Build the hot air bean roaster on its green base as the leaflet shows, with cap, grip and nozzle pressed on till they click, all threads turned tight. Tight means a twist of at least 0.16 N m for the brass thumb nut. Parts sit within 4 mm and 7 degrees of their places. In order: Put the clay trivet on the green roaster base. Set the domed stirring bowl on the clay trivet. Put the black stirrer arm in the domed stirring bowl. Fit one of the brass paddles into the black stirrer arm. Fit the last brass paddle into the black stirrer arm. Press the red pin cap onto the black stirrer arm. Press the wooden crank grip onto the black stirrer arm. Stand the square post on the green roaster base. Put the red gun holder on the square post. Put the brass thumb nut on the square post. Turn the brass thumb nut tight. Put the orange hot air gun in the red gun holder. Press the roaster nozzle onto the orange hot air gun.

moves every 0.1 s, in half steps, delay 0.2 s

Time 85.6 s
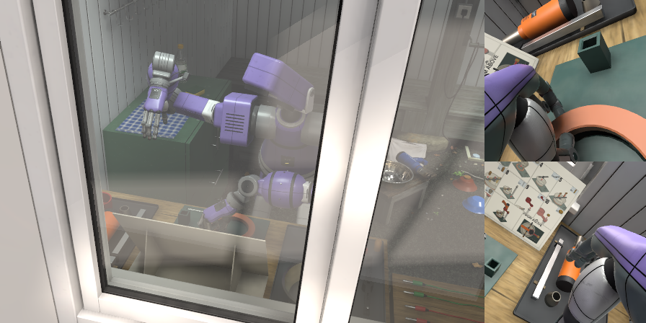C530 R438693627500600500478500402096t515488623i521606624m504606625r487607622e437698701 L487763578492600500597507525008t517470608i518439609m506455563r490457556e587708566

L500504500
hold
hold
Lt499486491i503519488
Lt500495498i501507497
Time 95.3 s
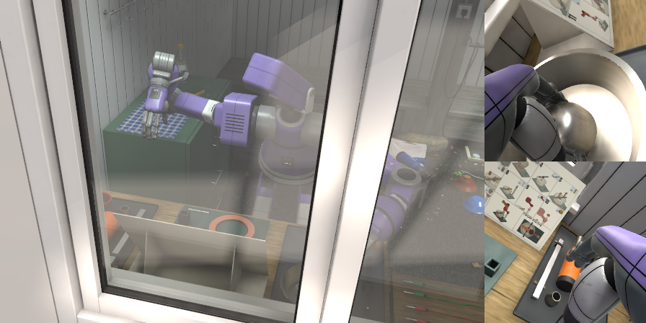C530 R438693627500600500478500402096t515488623i521606624m504606625r487607622e437698701 L565760512501600500596499526063t517486625i521408628m503408625r488410622e634705573

L500456500
L502456501
L500464500
L500474500
hold
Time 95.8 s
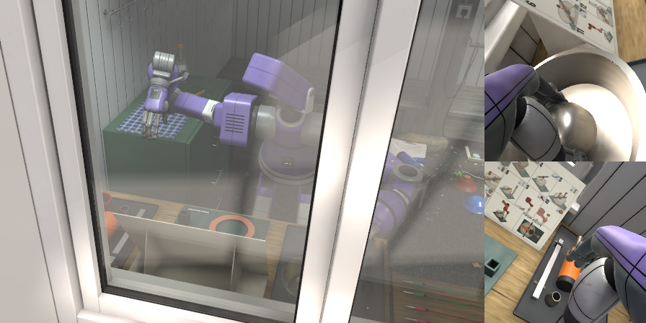C530 R438692627500600500478500402096t515488623i521606624m504606625r487607622e437698701 L565751512500600500596500527063t516486625i521408628m503408625r488411622e635701573

hold
hold
L492490512t500463490
L484480528
L475470553
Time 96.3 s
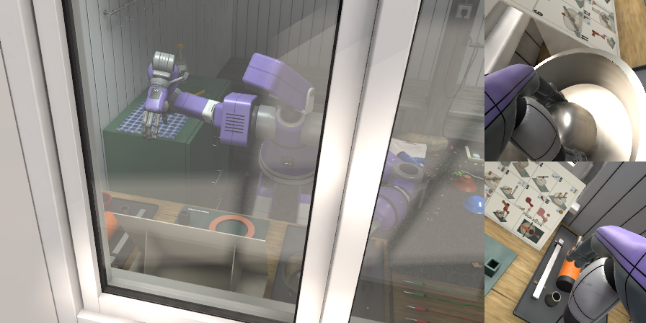C530 R438692627500600500478500402096t515488623i521606624m504606625r487607622e437698701 L565749512501600500596500526063t516486625i521408628m503408625r488411622e635701573

L467470574e526476515
L459474590e525476514
L456480598500502500500e520478513
L455490599
L450490596
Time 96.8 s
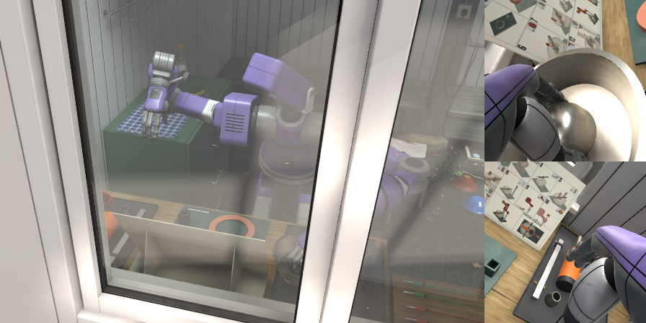C530 R438693627500600500478500402096t515488623i521606624m504606625r487607622e436698701 L556742530501600499596499526063t515486624i521408628m503408625r488411622e641695577

L447500597
L441502595500500500500
L436506592
L435508586500502500500e450486475
L428510582
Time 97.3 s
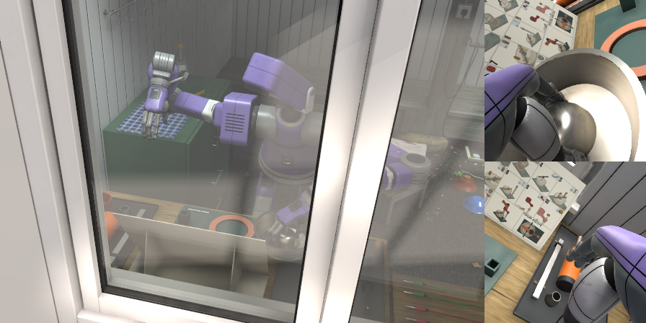C530 R438693627500600500478500402096t515488623i521606624m504606625r487607622e437698702 L544742554501600499597499526063t515486624i521408628m503408625r488411622e639694576

L421514578
L414520571
L410522561500500500500
L411524550
L416524541e401512488
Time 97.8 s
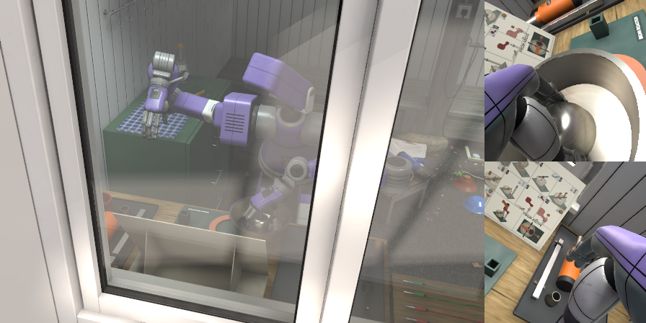C530 R438692627500600500478500402096t515488623i521606624m504606625r487607622e437698701 L524746575502600499597499525063t515486624i521408628m503408625r488411622e621693568

L437518528
L458512518
L482506510
L495500504
hold
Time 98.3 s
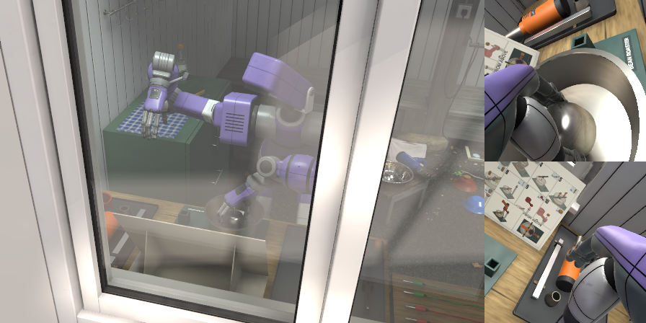C530 R438693627500600500478500402096t515488623i521606624m504606625r487607622e437698702 L505751585502600499597498525063t515486624i521408628m503408625r488411622e598696565

hold
L501502498
L501506498497500501500
L501510498
L500512500
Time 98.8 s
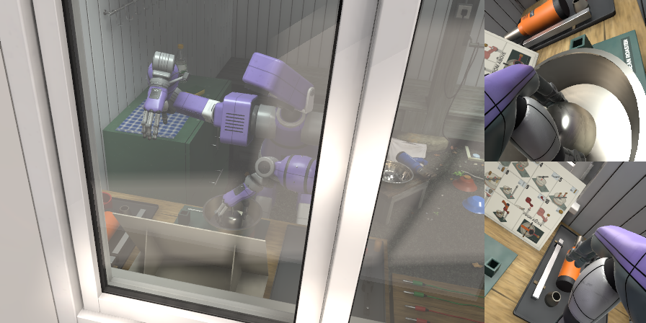C530 R438693627500600500478500402096t515488623i521606624m504606625r487607622e437698702 L504752585501600498597499525063t515486624i521408628m503408625r488411622e598697565

L500514500
L500512500
L500508500
L500504500
hold
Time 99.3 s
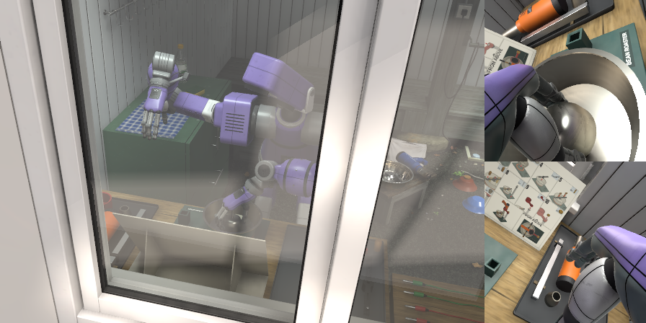C530 R438692627500600500478500402096t515488623i521606624m504606625r487607622e437698702 L504756585501600497597499525063t515486624i521408628m503408625r488411622e598700565

Lt500463490i499517501m502523497
hold
hold
L500500500t500480497i499509501m501512499
Lt501500500i499500500m499500500
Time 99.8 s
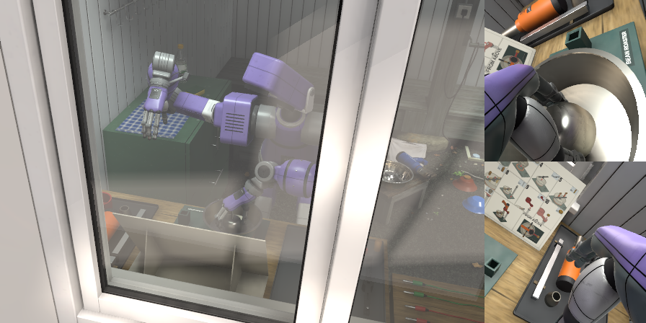C530 R438692627500600500478500402096t515488623i521606624m504606625r487607622e437698702 L504756585501600497597499525063t514486624i521408628m504408626r488411622e598700565

Lt501501500i500499500m499499500r500499500
Lt501501500i500498500m500499500r500498500
Lt501501500i500498500m500498500r500497500
Lt501502500m500498500r500496500
Lt501510500i500494499m500492500r500492500
Lt500515500i500492498
Li500493498m501496500r500497500
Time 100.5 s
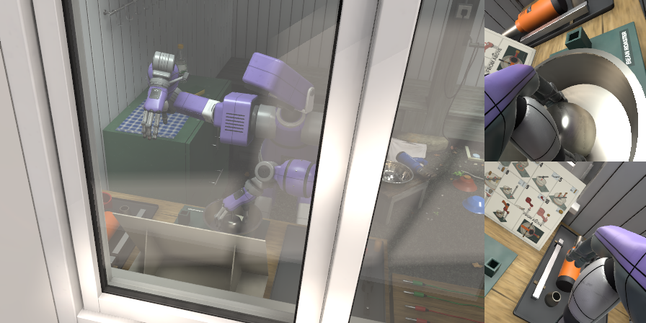C530 R438692627500600500478500402096t515488623i521606624m504606625r487607622e437698702 L504756585501600497597499525074t515492625i521403627m503403626r488405622e598700565

Li500494498m501501499
L500498500t500501500m500504500
L500490500m500504500
L500474500
L500452500i500499500e500462500
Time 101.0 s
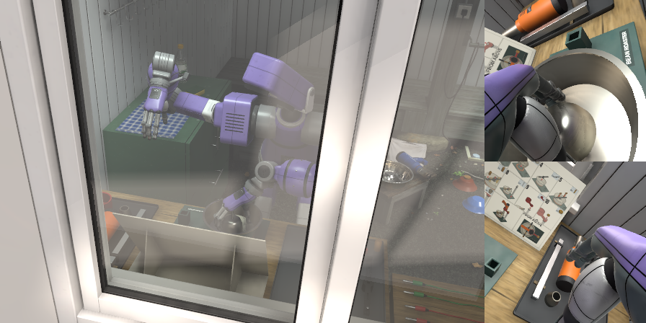C530 R438692627500600500478500402096t515488623i521606624m504606625r487607622e437698702 L504756585501600497597499525091t515504625i521397625m504401625r488402622e598700565

L500436500i500501500
L500424500i500502501
L500430500i500503501
L500448500i500504500
L500470500i500504500
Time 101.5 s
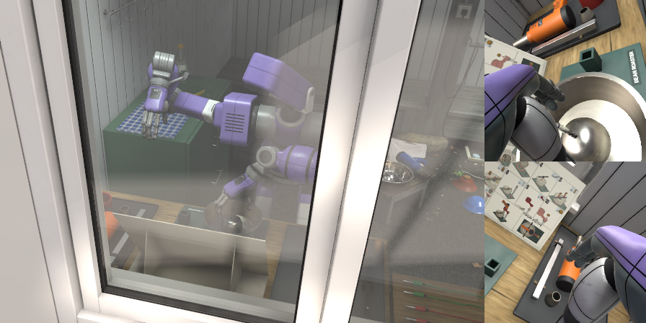C530 R438692627500600500478500402096t515488623i521606624m504606625r487607622e437698701 L504739585501600497597500525089t515504625i521398625m504403625r488402622e598689565

hold
Li500501500
hold
hold
L509500494500496500500t500495500i500505500m500505500r500505500
L519500489499488502500t500490500i500510500m500511500r500511500
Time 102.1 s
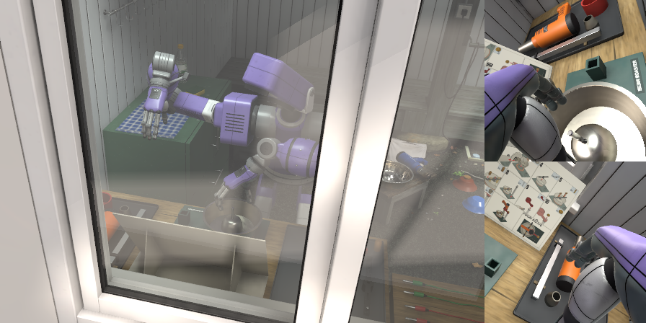C530 R438692627500600500478500402096t515488623i521606624m504606625r487607622e437698701 L504735585501600497597499525086t515504625i521403626m504403625r488402622e598687565

L535500480498478503500t500489500i500511500m500512500r500512500
L546502473498470503500t500490500i500510500m500512500r500512500e544496502
L555504466498464503500t500490500i500511500m500510500r500510500e552496505
L558504466498462503500t500491500i500504500m500505500r500505500e551496506
L558504466498462506500t500498500i500504500m500504500r500503500
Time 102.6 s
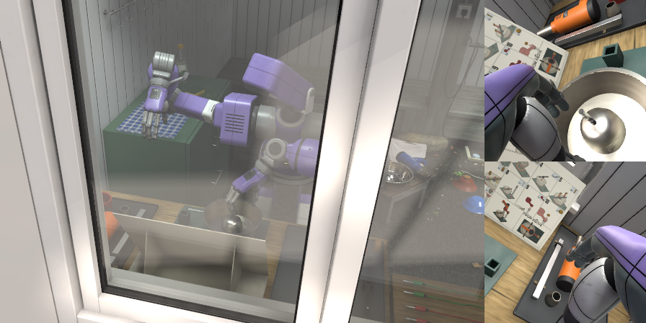C530 R438693627500600500478500402096t515488623i521606624m504606625r487607622e437698701 L514735579499600496589502546056t515490625i521418626m504419626r488419622e608687566

L558506466498462506500t500498500i500502500
L559506464498462503500t500498499i500503499
L559506464498460503500t501488498i500508499m500504499
L558508466498462503500t500498500i500502500m500501500
L558508466498462503500t500502500i500498500m500499500e537502512
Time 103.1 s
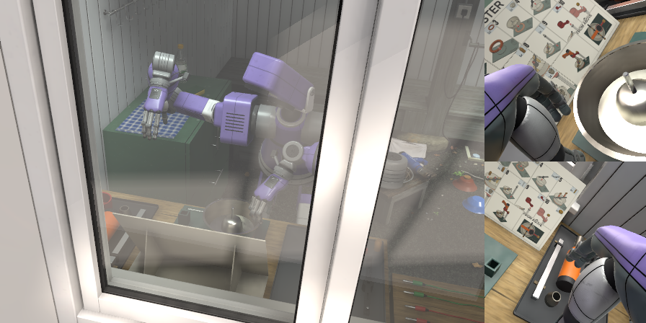C530 R438693627500600500478500402096t515488623i521606624m504606625r487607622e437698702 L528736570496600494570507571046t515484624i521423625m504423626r488421622e619688568

L558508466498462503500
L558508466498462503500i500498500
L556508465498460503500
L559508464499460502500
L556508465502462501500e530502512
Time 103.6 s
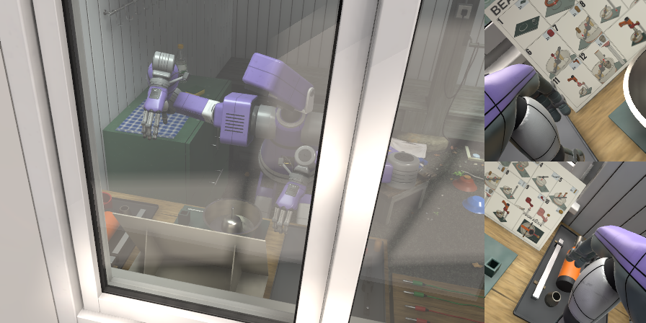C530 R438692627500600500478500402096t515488623i521606624m504606625r487607622e437698701 L544739561495599491540511591046t515484624i521423625m504423625r488421622e629690571

L556508465502462501500e523500512
L556508465503462499500e521502511
L556510465503462499500e524506511
L558510466504462500500e523506512
L558508466504462500500e518504512
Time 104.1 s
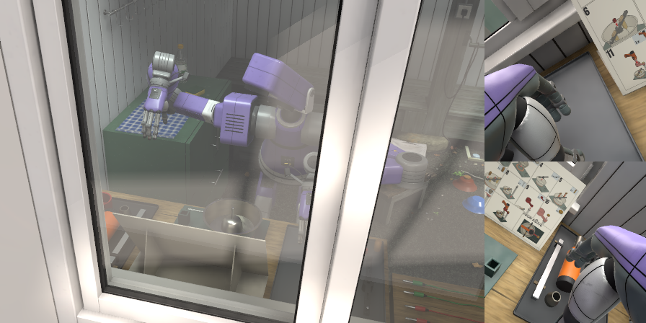C530 R438692627500600500478500402096t515488623i521606624m504606625r487607622e437698701 L560741550497600491502509600046t515484624i521423625m504422625r488421622e638692575

L556506465503462499500
L557510463503460499500
L557512463503460499500
L556510465503462499500
L556510465502462501500
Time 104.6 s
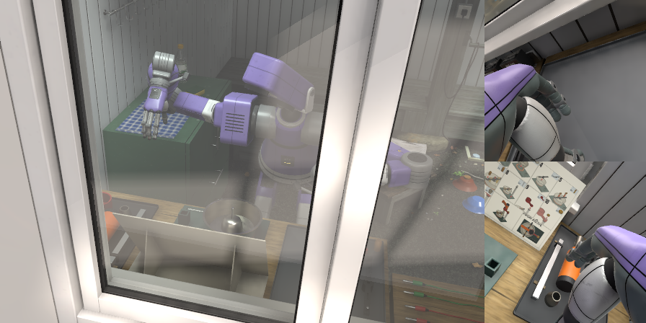C530 R438693627500600500478500402096t515488623i521606624m504606625r487607622e437698702 L576744541499600494466505594046t515484624i521423625m504422625r488421622e643694578

L556510465503462502500e512502508
L556510465504462500500e507500504
L555510466503462499500e505502503
L555510466503462499500e503504502
L558512466503462499500e502504501
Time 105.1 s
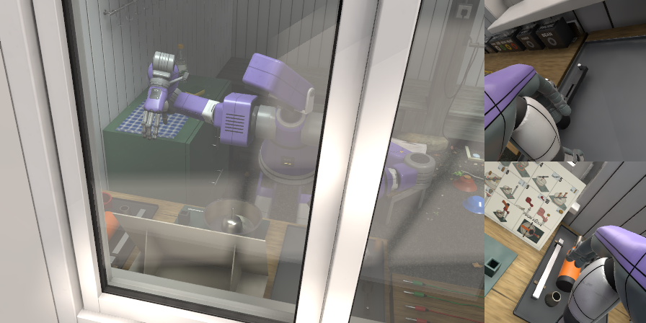C530 R438692627500600500478500402096t515488623i521606624m504606625r487607622e437698701 L591746532500600497435502576046t515484624i521423625m504422625r488421622e645695580

L555514466503464499500
L549512468502466501500
L537510476502474501500
L523506486503484499500
L512504493501492498500
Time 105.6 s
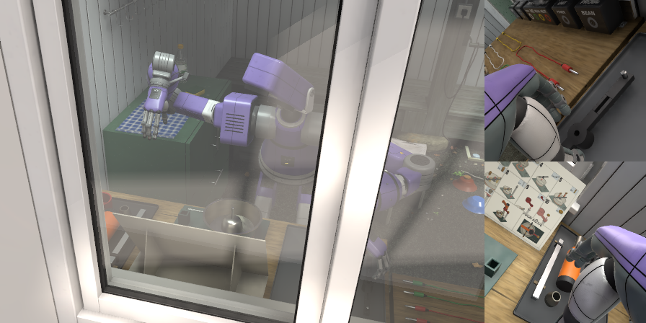C530 R438692627500600500478500402096t515488623i521606624m504606625r487607622e437698701 L604749524499600500416500553046t515484624i521423625m504422625r488421622e646696580

hold
hold
hold
L499508502
L499516502
L499528502
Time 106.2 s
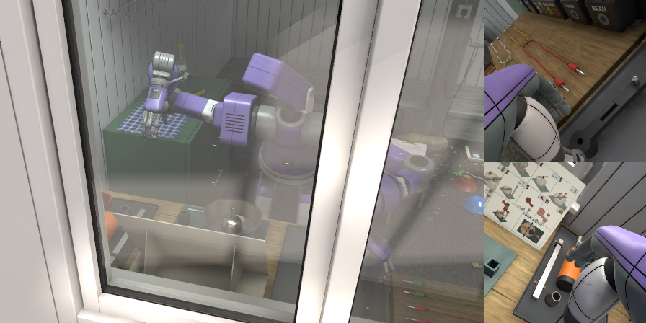C530 R438692627500600500478500402096t515488623i521606624m504606625r487607622e437698701 L606750523500600501413500549046t515484624i521423625m504422625r488421622e645697579

L500538500497500501500
L500540500
L500534500
L500524500e497502498
L500512500
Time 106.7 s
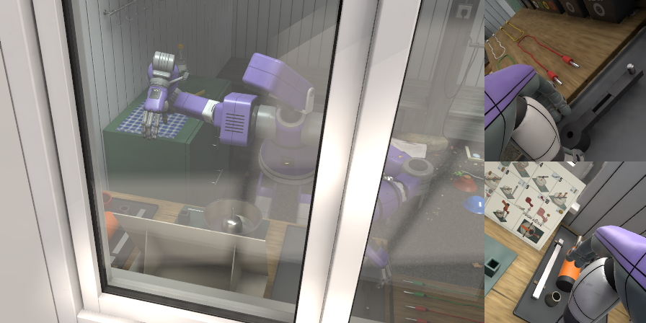C530 R438692627500600500478500402096t515488623i521606624m504606625r487607622e437698701 L606759523500600500413500549046t515484624i521423625m504422625r488421622e645701579

L500504500
hold
Lt500497500i500503500m500503500r500503500
Lt500495500i500505500m500505500r500505500
Lm500505500r500505500
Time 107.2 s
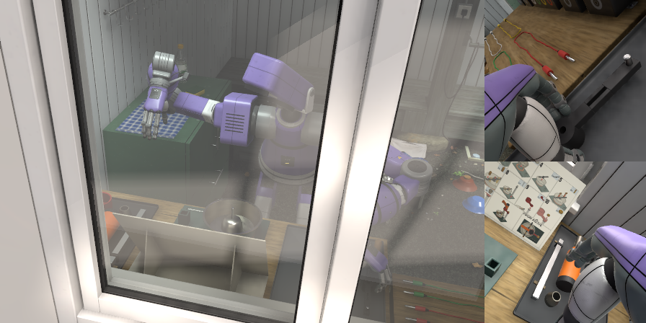C530 R438692627500600500478500402096t515488623i521606624m504606625r487607622e437698701 L606761523500600499413500549046t515484624i521423625m504423625r488422622e645701579

Lt500496500i500505500m500505500r500505500
Lt500497500i500505500m500505500r500505500
Lt500497500i500505500m500505500r500505500
Lt500497500i500505500m500505500r500505500
Lt500497500i500505500m500505500r500505500
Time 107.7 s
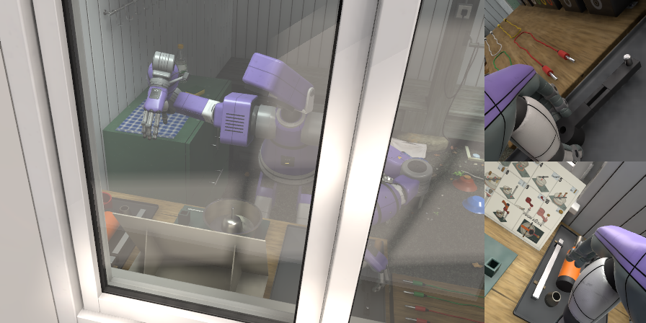C530 R438692627500600500478500402096t515488623i521606624m504606625r487607622e437698701 L606761523500600499413500549031t515477624i521432625m504431625r488430622e645701579

Lt500497500i500505500m500505500r500505500
Lt500499500i500501500m500501500r500506500
Lt500495499i500502499m500501499
Lt500490498i500504499m500501499
Lt501488497i500505498m500503498
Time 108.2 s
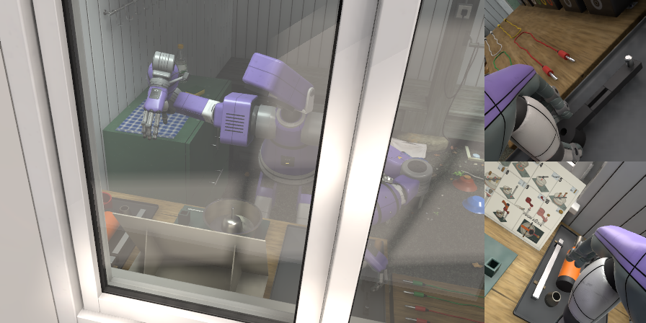C530 R438692627500600500478500402096t515488623i521606624m504606625r487607622e437698701 L606761523500600499413500549027t515477624i521435626m504435626r488438622e645701579

L500498500
L500492500t501489498i499507498m500505499r500502500
L500480500i499508498
L500468500
L500460500
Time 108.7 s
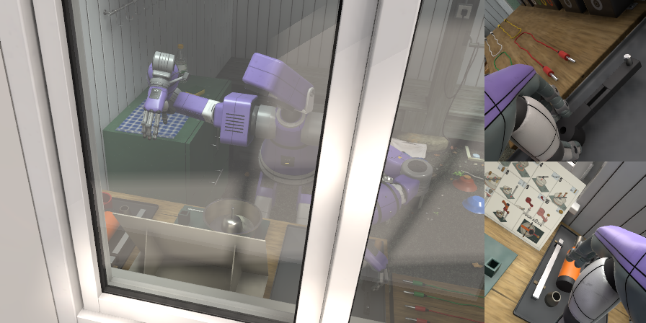C530 R438692627500600500478500402096t515488623i521606624m504606625r487607622e437698701 L606760523500600499413500549025t515474624i521435625m504435625r488440622e645701579

L500458500
L502468501
L500478500
L500488500
hold
